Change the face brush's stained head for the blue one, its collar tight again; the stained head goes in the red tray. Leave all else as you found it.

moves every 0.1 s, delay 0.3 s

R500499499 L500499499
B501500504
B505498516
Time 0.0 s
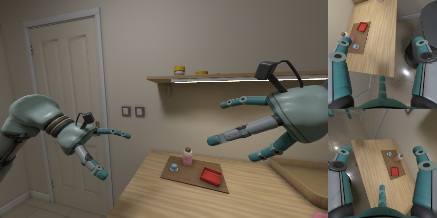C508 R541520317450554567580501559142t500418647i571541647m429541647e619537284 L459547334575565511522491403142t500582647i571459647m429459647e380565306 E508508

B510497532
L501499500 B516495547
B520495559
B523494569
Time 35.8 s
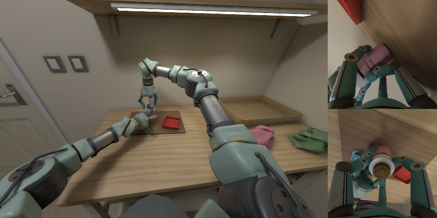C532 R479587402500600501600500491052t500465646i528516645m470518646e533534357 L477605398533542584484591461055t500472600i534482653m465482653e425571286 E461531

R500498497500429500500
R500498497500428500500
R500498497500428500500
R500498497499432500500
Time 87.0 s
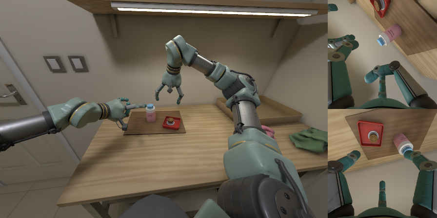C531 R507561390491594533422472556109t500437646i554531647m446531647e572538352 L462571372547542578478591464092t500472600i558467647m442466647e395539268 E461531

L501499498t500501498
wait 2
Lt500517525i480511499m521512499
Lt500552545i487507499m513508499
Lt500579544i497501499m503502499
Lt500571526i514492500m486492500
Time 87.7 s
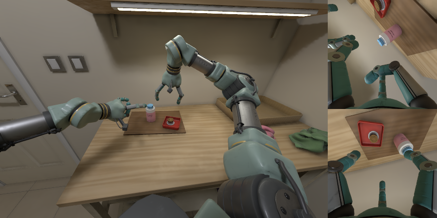C531 R507561390491594533422472557109t500437646i554531647m446531647e572538352 L462571372547542578478591464092t500473598i558467647m442466647e395539268 E461531

Lt500555508i519489500m481488500
Lt500535501i516491501m483490501
Lt500522499m490494500
Lt500512498i508496499m492495499
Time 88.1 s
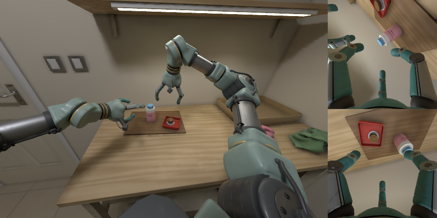C531 R507561390491594533422472557109t500437646i554531647m446531647e572538352 L462571372547542578478591464090t500542647i551471647m449471647e395539268 E461531

Lt500507498i505497499
Lt500505499
Lt500504499
Lt500501500
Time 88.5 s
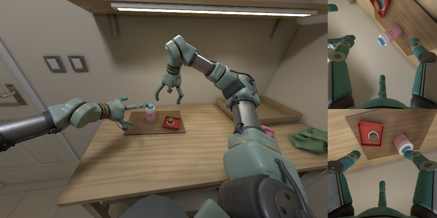C531 R507561390491594533422472557109t500437646i554531647m446531647e572538352 L462571372547542578478591464140t500577648i567461647m432461647e395539268 E461531

hold
hold
hold
hold
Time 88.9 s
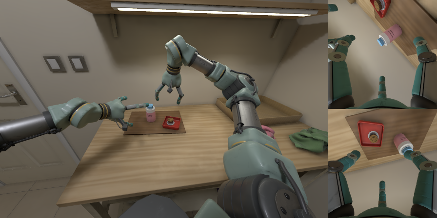C531 R507561390491594533422472557109t500437646i554531647m446531647e572538352 L462571372547542578478591464142t500583646i571459646m429459646e395539268 E461531

hold
hold
hold
hold
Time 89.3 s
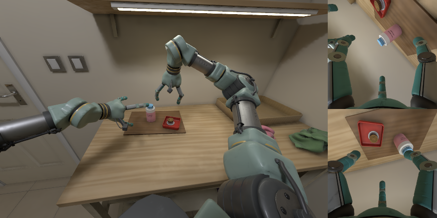C531 R507561390491594533422472557109t500437646i554531647m446531647e572538352 L462571372547542578478591464142t500582647i571459646m429459646e395539268 E461531

hold
hold
hold
hold
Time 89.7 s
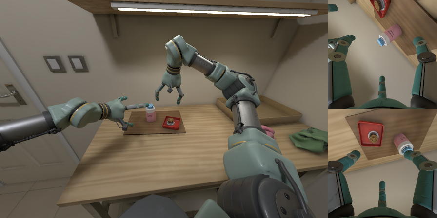C531 R507561390491594533422472557109t500437646i554531647m446531647e572538352 L462571372547542578478591464142t500582647i571459646m429459646e395539268 E461531

done
